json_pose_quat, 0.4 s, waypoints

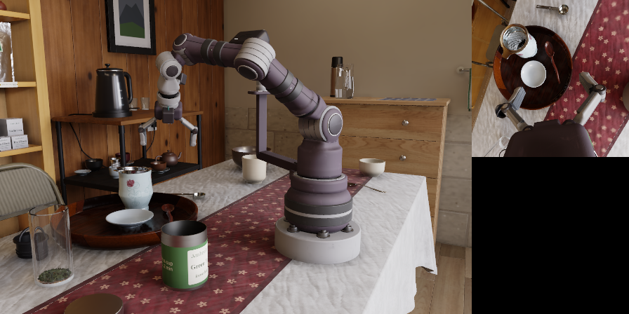R 273 -173 199, -3 -49 -87, -99 14 -5, 92. Camera 380 727 339, -27 -94 -19, -96 28 0
{"arm": {"position": [0.273, -0.173, 0.199], "rotation": [0.178, 0.631, -0.733, 0.184], "gripper": 0.092}}

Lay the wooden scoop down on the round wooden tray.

{"done": true}
